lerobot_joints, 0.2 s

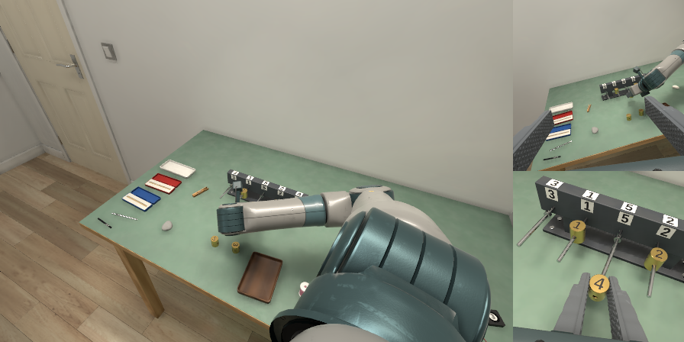R joints 7 58 -31 116 6 -99 -76, 479 -583 63, 28 -68 -68, -93 -38 0, 25. L joints 55 25 -32 96 103 -72 139, 641 -8 436, 0 -95 -30, -100 2 -4, 128. Torso joints 808. Camera 105 -73 745, 44 -65 -62, -83 -56 0
{"right_j1.pos": 6.5, "right_j2.pos": 58.0, "right_j3.pos": -31.0, "right_j4.pos": 116.0, "right_j5.pos": 6.0, "right_j6.pos": -98.7, "right_j7.pos": -75.8, "right_grip.pos": 19, "left_j1.pos": 55.5, "left_j2.pos": 24.6, "left_j3.pos": -31.8, "left_j4.pos": 95.6, "left_j5.pos": 103.2, "left_j6.pos": -72.2, "left_j7.pos": 139.2, "left_grip.pos": 100, "t1.pos": 807.8}

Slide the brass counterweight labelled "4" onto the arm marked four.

{"right_j1.pos": 3.9, "right_j2.pos": 58.2, "right_j3.pos": -31.6, "right_j4.pos": 120.6, "right_j5.pos": 4.5, "right_j6.pos": -101.7, "right_j7.pos": -73.2, "right_grip.pos": 10, "left_j1.pos": 55.5, "left_j2.pos": 24.6, "left_j3.pos": -31.8, "left_j4.pos": 95.7, "left_j5.pos": 103.2, "left_j6.pos": -72.1, "left_j7.pos": 139.3, "left_grip.pos": 100, "t1.pos": 808.0}
